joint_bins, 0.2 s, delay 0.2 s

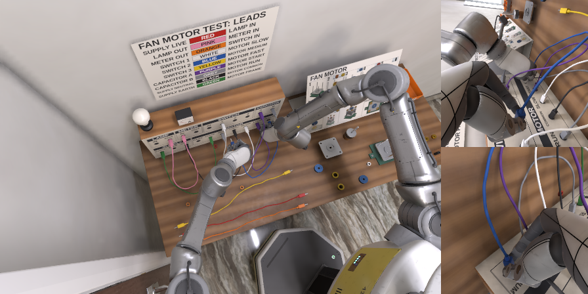R joints 103 57 -131 106 -140 40 -161, 637 -344 66, 45 -67 -59, 46 74 -49, 1, tips 16 37 135, 17 61 137, 7 48 67, -11 46 60. L joints 92 38 -104 89 -9 11 41, 672 -124 198, 63 -40 -67, 53 85 0, 1, tips 16 -38 134, 18 -61 136, 7 -49 68, -11 -47 60. Torso joints 754. Base. Camera 480 174 1187, 22 -25 -94, -77 -64 -1

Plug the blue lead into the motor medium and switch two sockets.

128 127 127 124 130 125 126 0 128 132 126 129 124 125 128 128 128 128 128 128 128 128 128 127 128 128 128 0 128 128 128 128 128 128 128 128 128 128 128 128 128 128 128 128
